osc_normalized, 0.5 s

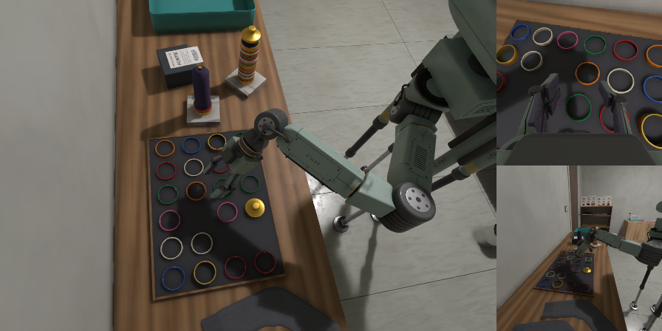R 847 89 75, 61 22 -76, 23 -97 -9, 68. Base. Camera 881 383 841, -17 -39 -91, -98 20 9

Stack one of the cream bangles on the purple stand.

[0.173, 0.695, -0.023, 0.017, 0.034, 0.354, -0.14, 0.000, 0.000, 0.000]
